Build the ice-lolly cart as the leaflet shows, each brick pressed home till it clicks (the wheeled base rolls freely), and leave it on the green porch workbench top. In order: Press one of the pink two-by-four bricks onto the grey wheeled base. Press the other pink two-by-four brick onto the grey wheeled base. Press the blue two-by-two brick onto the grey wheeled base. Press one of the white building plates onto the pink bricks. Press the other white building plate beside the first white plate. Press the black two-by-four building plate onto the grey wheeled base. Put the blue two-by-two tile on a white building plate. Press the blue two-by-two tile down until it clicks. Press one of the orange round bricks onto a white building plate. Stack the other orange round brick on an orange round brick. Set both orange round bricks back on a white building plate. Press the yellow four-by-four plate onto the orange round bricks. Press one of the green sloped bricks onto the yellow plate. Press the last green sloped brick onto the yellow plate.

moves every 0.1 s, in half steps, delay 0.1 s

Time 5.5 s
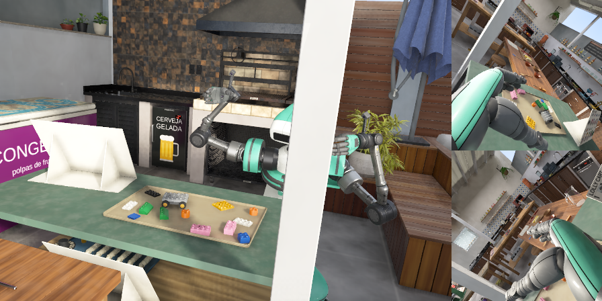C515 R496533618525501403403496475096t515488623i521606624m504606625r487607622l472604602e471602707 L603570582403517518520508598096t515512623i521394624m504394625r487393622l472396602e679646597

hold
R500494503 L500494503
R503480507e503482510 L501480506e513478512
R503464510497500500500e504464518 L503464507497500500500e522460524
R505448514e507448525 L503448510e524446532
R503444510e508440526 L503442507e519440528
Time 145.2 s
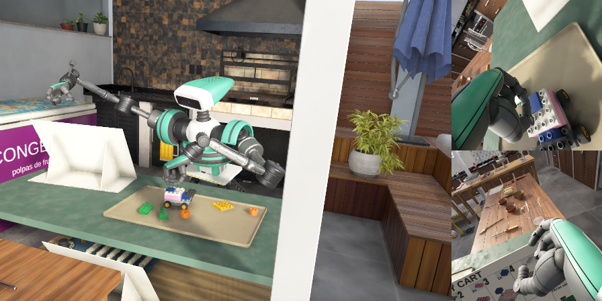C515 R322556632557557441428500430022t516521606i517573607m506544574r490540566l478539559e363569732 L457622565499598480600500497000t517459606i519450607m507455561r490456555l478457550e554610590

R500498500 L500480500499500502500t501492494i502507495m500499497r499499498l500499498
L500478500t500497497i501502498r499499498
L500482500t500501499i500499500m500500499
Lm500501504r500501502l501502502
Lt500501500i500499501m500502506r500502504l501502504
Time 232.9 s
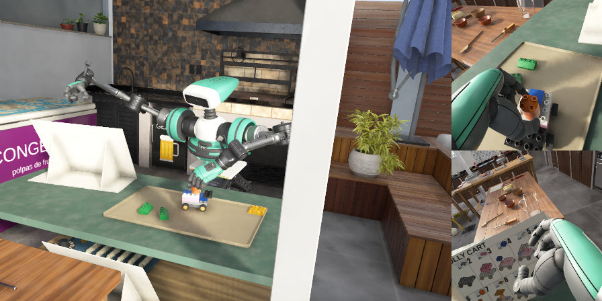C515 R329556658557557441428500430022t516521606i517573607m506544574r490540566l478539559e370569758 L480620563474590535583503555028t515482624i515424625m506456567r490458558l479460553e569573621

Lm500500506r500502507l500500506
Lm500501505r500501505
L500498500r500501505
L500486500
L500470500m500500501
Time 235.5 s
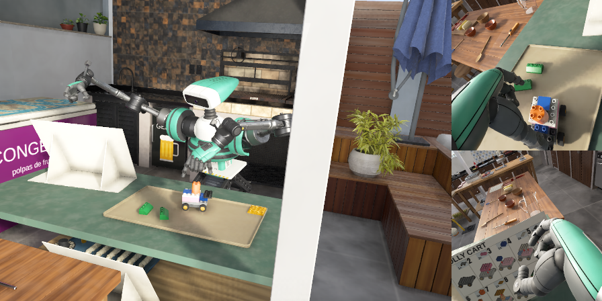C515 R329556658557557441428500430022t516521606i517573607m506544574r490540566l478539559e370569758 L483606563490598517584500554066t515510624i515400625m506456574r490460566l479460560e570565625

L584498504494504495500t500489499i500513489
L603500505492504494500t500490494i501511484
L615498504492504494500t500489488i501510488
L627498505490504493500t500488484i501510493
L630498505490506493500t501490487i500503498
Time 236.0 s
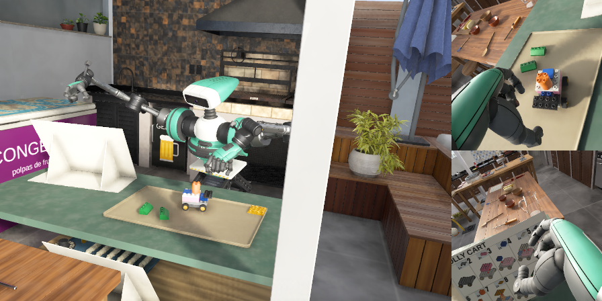C515 R329556658557557441428500430022t516521606i517573607m506544574r490540566l478539559e370569758 L507606564493599511586500551035t516490617i516423609m506456574r490460566l479460560e585577633

L631500506490506493500t501489492i500504499
L630502505490504493500t499498500i500503499l500500499
L623510504490504493500t500498499i500502500l500501500
L608520504490504493500i500501500
L578544502t501494498i501505499m500500498r500499498l500500499
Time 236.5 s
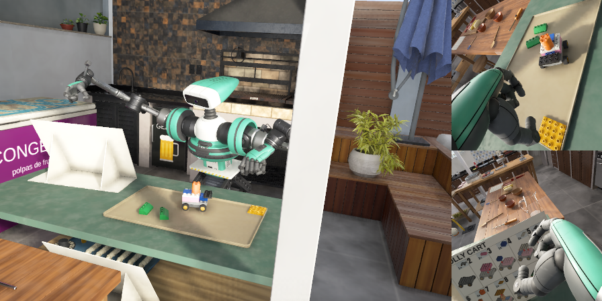C515 R329556658557557441428500430022t516521606i517573607m506544574r490540566l478539559e370569758 L538607565498600502588501548023t516481607i517429607m506456574r490460566l479461559e592600640

L546566501498502496500t500497499i500499500m499500500r499500500l500499500e505552521
L520576500t500497499i500503499m500500499l500500499
L507570500t500500501i499497501m500500501r500500501l500500501
L502558501500500497500t500501501
L500548500
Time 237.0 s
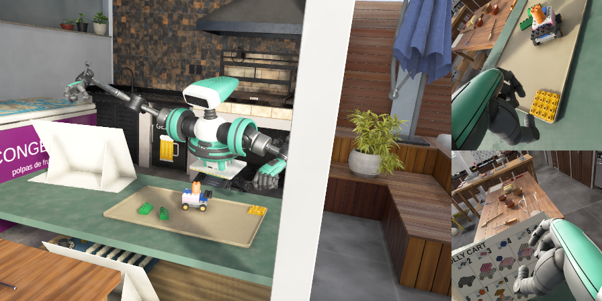C515 R329556658557557441428500430022t516521606i517573607m506544574r490540566l478539559e370569758 L547623565499600500588500547019t516477606i517430607m506456574r490460566l479461559e593611645

L500530500i500499500
hold
hold
hold
hold
L502518501
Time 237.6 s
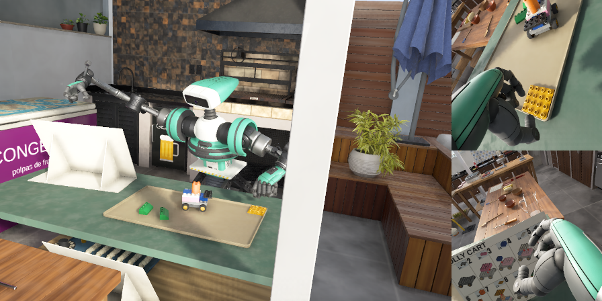C515 R329556658557557441428500430022t516521606i517573607m506544574r490540566l478539559e370569758 L547628565500600500588500547020t516478607i517428608m506456574r490460566l479461560e593613646

L499536502
L499548502
L500544500499498502500
L502538501
L502528501
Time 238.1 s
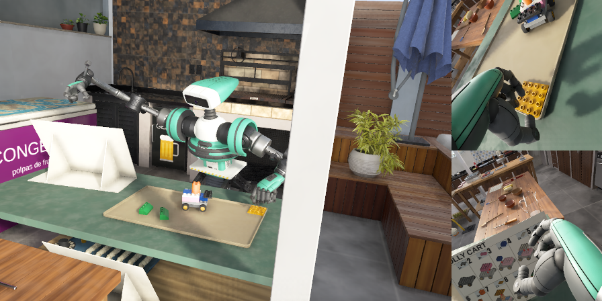C515 R329556658557557441428500430022t516521606i517573607m506544574r490540566l478539559e370569758 L546637565500600500588500547020t516478607i517428608m506456574r490460566l479461560e592618649

L500514500
hold
hold
Lt500497500i500503500
Lt501495500i501505500
hold
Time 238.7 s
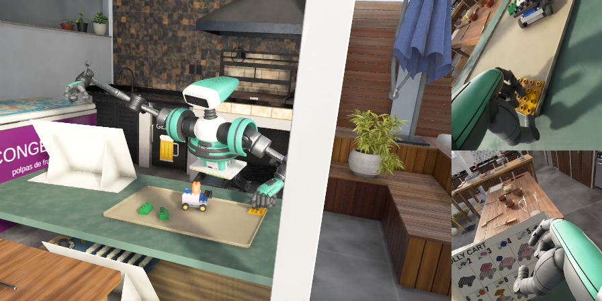C515 R329556658557557441428500430022t516521606i517573607m506544574r490540566l478539559e370569758 L547640565500600500588500547017t517476607i517431608m506456574r490460566l479461560e592619649

Li501505500
Lt500499500i499500500
Lt500501499i500502499l500500499
Lt500498498i500504498m500500497r500500498l500500498
Lt500497498i501505498r500500497l501500497
Lt500499499i500503499m500500497
Lt500498499i500504499m500500497r500500497l501500497
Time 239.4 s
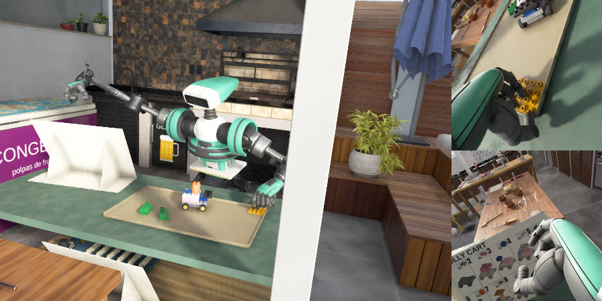C515 R329556658557557441428500430022t516521606i517573607m506544574r490540566l478539559e370569758 L546640565500600500588501547015t517474606i517433608m506456571r490460563l479461557e592619649

Lm500500497r500500497
Li501504499m500500497l500500498
Lm500500497r500499498l500499498
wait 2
L498498499i500505498m500500499r499499498l500499499
L496492499t500497499
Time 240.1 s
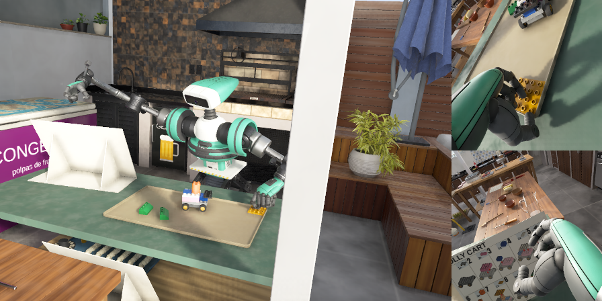C515 R329556658557557441428500430022t516521606i517573607m506544574r490540566l478539559e370569758 L546640565500600500588501548015t517474606i518433608m506456566r491459560l479460554e592618649

L496480499m500499499
L498466499i501505498m500499499r500499499l500500499
L500448500
L500430500m500500499e504462484
L500410500
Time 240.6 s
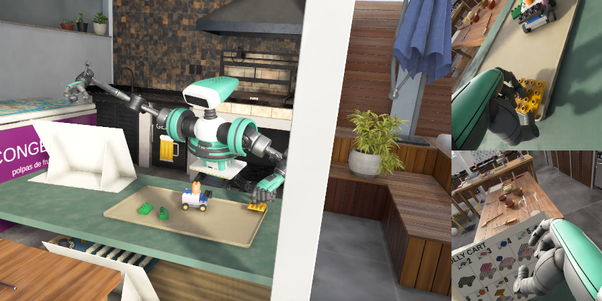C515 R329556658557557441428500430022t516521606i517573607m506544574r490540566l478539559e370569758 L546632565500600500588501548015t517474607i517433608m506455565r490458558l478459552e593614647

L492396501
L459402502503496500500
L420422504503490500500
L388456505500486500500
L369482507500484500500i501506498r500500499
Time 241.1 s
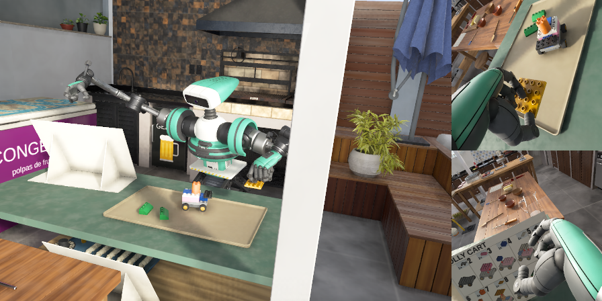C515 R329556658557557441428500430022t516521606i517573607m506544574r490540566l478539559e370569758 L536610565500600500586500551015t517474607i517433608m506455564r490458558l478459552e592598640

L367498507500482500500t500496498m500500499r500499499l500500499
L372502506502482501500t500495498i501507498l500499499
L382502506500484503500i501507497r500499499
L392502506500486503500m500500499
L406502504499488502500e458434477
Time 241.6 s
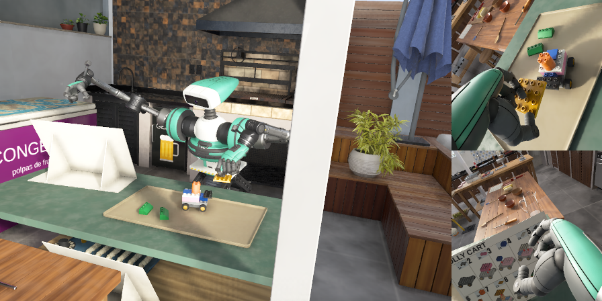C515 R329556658557557441428500430022t516521606i517573607m506544574r490540566l478539559e370569758 L504609566501600501578498563015t517474607i517433608m506455564r490457556l478458551e585575634

L416502504499490502500e456450476
L430508504498492503500e461464479
L444514502499494502500
L464520501499496502500
L482522502i501506497
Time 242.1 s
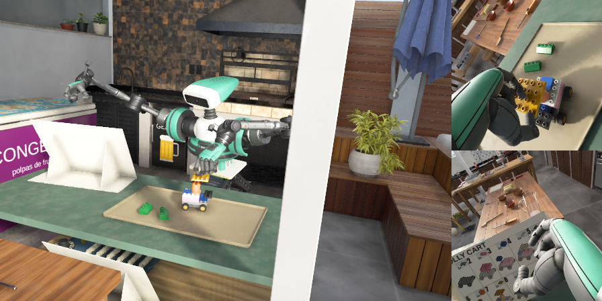C515 R329556658557557441428500430022t516521606i517573607m506544574r490540566l478539559e370569758 L486611567501600501573499569015t517474607i517433608m506455563r490457556l478458551e575565629

L494516501500498503500t500498498i501504498
Lt500498499m500500502r500501501l501501501
Lr500501502l501501502
Lm500500503
Lr500501502
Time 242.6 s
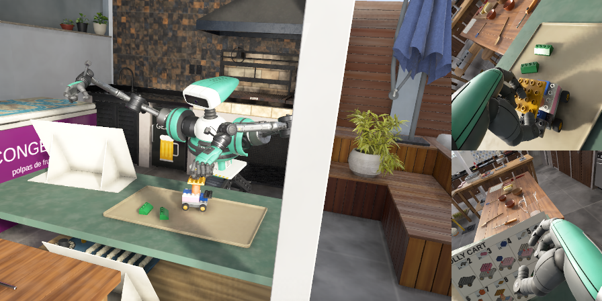C515 R329556658557557441428500430022t516521606i517573607m506544574r490540566l478539559e370569758 L485613567500600501572499569015t517474607i517433608m506455565r490458558l478459552e575565628

hold
L500500497498498499500
L500502497
L500506497500498500500
L500508500
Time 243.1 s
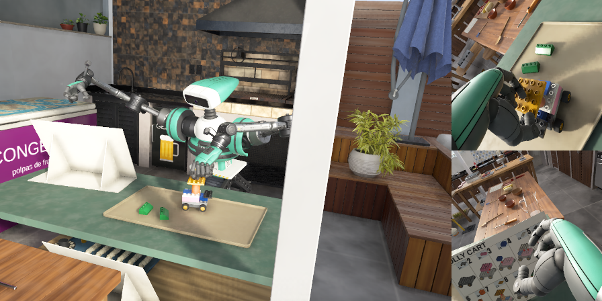C515 R329556658557557441428500430022t516521606i517573607m506544574r490540566l478539559e370569758 L485614567500600500571500570015t517474607i517433608m506455566r490459559l479459553e574565628

L500510500
L502508501
L502506501
Lt500497498
Lt500496498i501505499m500500499r500499499
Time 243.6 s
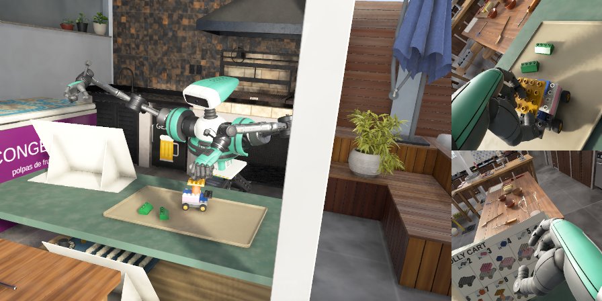C515 R329556658557557441428500430022t516521606i517573607m506544574r490540566l478539559e370569758 L485615567500600500571500570015t517475607i518433607m506455566r490459559l479459553e574565628

Li501506499m500500498r500499498l500500499
Lt500495497i501506498l500499498
L502508501t500494498i501507498m500500498r499499498
L502514501
L502518501
